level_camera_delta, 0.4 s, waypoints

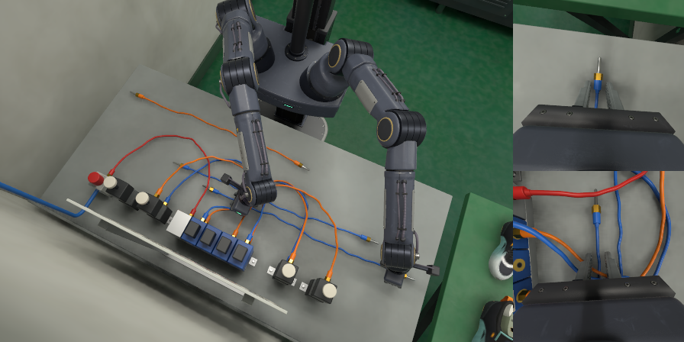R -66 1043 285, -36 92 15, 38 0 93, 24. L 440 1045 52, 36 92 -16, -41 0 -91, 28. Base. Camera 1060, 0 94 35, 100 0 0

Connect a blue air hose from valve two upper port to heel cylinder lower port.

R501502501500500499514 L500501500499500500501
